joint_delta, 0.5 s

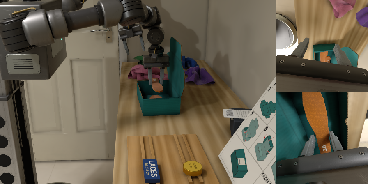R joints 102 -12 -111 68 -72 19 77, 543 53 103, 0 0 -100, -100 -7 0, 40. L joints 125 40 -115 133 -72 4 84, 459 265 202, 24 2 -97, 96 -11 24, 70. Torso joints 691. Base. Camera 423 -1281 538, 3 94 -34, 100 -3 -1

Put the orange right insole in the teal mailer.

R421487463460538452484495 L500501500501500500501500
